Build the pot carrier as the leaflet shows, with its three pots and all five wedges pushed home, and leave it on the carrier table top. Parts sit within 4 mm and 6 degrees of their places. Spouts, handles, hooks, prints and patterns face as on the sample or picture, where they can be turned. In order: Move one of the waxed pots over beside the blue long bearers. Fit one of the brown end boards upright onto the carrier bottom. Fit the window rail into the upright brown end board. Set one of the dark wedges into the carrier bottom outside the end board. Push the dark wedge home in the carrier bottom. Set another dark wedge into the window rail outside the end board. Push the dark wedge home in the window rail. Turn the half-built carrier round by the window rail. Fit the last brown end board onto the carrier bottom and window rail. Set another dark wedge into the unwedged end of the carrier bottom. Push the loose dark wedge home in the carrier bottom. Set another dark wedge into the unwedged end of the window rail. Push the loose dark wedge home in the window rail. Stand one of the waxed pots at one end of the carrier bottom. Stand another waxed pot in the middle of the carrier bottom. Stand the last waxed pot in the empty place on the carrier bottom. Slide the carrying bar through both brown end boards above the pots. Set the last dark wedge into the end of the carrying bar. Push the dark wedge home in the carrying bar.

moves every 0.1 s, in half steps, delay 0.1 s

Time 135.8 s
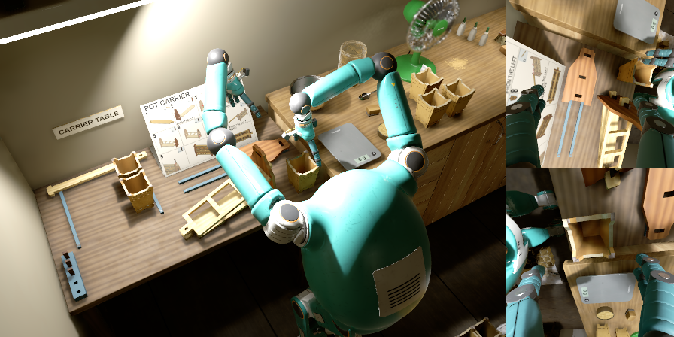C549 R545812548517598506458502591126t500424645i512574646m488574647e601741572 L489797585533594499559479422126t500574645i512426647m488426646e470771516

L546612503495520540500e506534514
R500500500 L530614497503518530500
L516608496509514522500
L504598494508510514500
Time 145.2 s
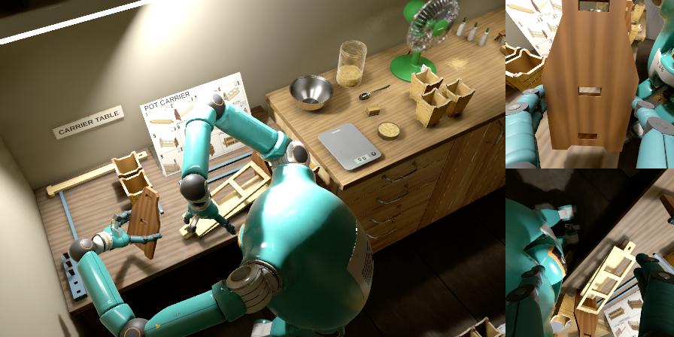C549 R462802460508598516406502535126t500425645i512574646m488574647e463740524 L404824473554546570579502438119t500568646i512432647m488432647e419813377

L522504493527512475500
L522506493525512475500
L524508497525512475500
L528508501525512475500
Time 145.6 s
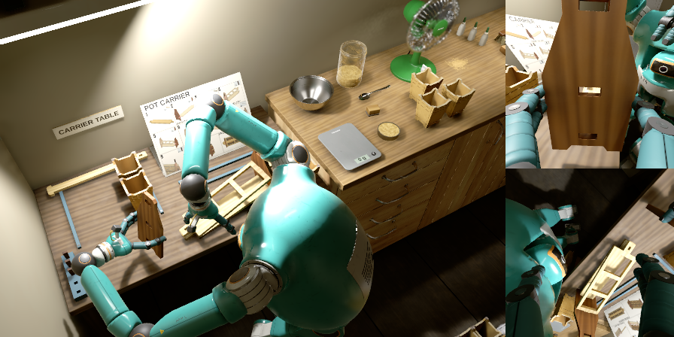C549 R462802460508598516406502535126t500425645i512574646m488574647e463740524 L409824472567521571573501432119t500568646i512432647m488432647e421824378

L528510503525512475500e521560525
L528514505521512477500e523560529
L530522511517510480500e527560531
L530526517514506484500e527554531
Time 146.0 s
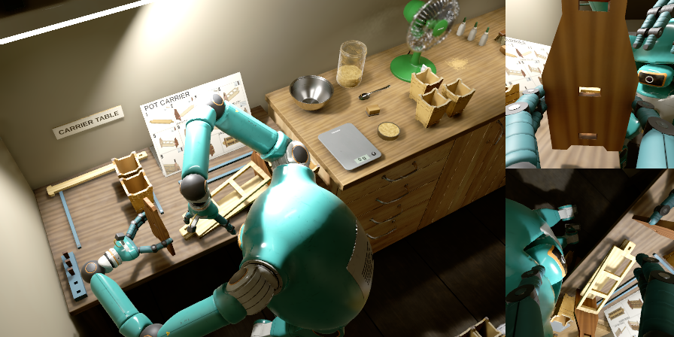C549 R462802460508598516406502535126t500425645i512574646m488574647e463740524 L415827472575497567567501425119t500568646i512432647m488432647e426836383

L529528521508504490500e525542525
L524524519504502496500e516526516
L518520514e510514506
L510512508e504506502
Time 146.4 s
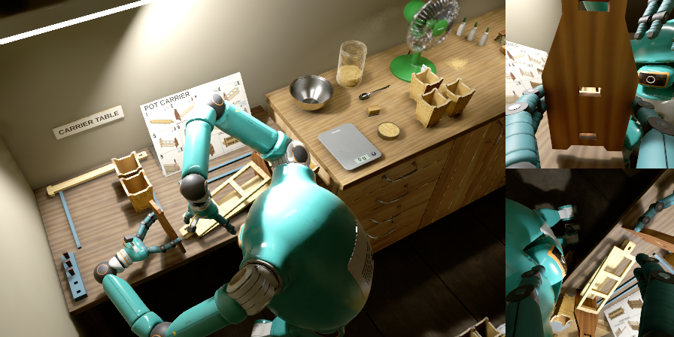C549 R462802460508598516406502535126t500425645i512574646m488574647e463740524 L421832476576488564565500424119t500568646i512432647m488432647e431845388

hold
hold
hold
R500494502498488500500
R498490506496476500500
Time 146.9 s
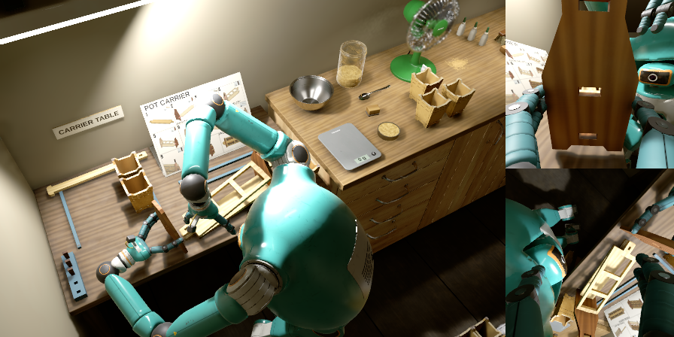C549 R462802460508598516406502535126t500425645i512574646m488574647e463740524 L422833477576488564565500424119t500568646i512432647m488432647e432846388

R494492514496464502500
R493494520494456502500
R491498522494450500500
R489500526494448498500
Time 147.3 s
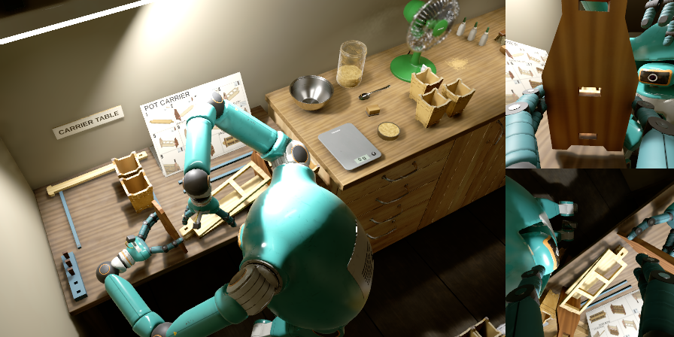C549 R461800463503599514401501510126t500425645i512574646m488574647e462742528 L422833477576488564565500424119t500568646i512432647m488432647e431846388

R489502526494448498500
R487504526492448498500
R487506528492448498500e497526542
R487506528494448498500
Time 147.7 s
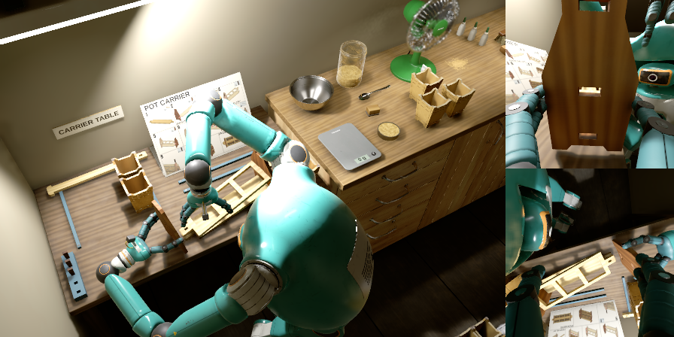C549 R458800468499600510404501471126t500425645i512574646m488574647e460748536 L422833477576488564565500424119t500568646i512432647m488432647e431846388

R489506528494448498500
R487508528494448496500
R487508528496448494500
R487508528496448494500
